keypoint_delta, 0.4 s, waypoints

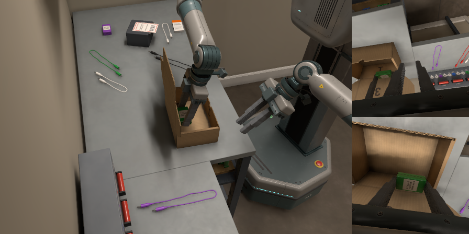R 34 884 806, -26 97 -4, 20 1 -98, 72. L 225 824 705, -63 77 -13, 20 0 -98, 29. Base. Camera 983, 0 74 67, 100 -1 0

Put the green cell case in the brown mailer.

R500577501500499495499499504 L500501500 B500500500
